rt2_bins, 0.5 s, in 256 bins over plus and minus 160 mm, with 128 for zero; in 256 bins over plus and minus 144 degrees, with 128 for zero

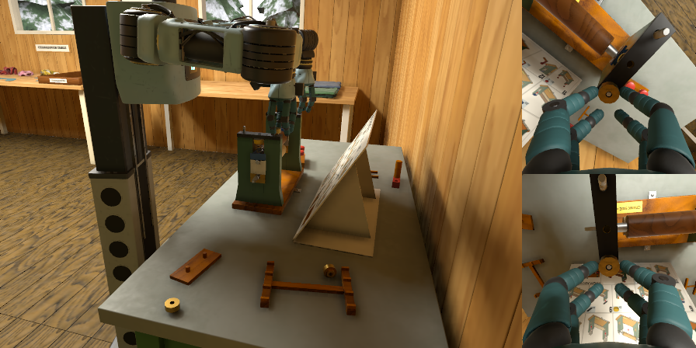R 361 -47 245, 0 0 -100, 32 95 0, 27, tips 18 -22 131, 19 22 131, -19 16 131, -19 -16 131. L 437 257 244, 0 0 -100, -41 91 0, 27, tips 18 21 131, 19 -22 131, -19 -15 131, -19 16 131. Base. Camera 327 -1010 481, -2 93 -36, 100 2 1

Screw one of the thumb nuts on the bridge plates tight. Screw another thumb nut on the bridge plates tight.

0 116 118 128 128 128 74 243 128 142 122 128 107 119 128 111 120 128 145 119 126 113 127 128 128 73 243 128 113 123 128 150 119 128 145 120 128 111 119 128 128 128
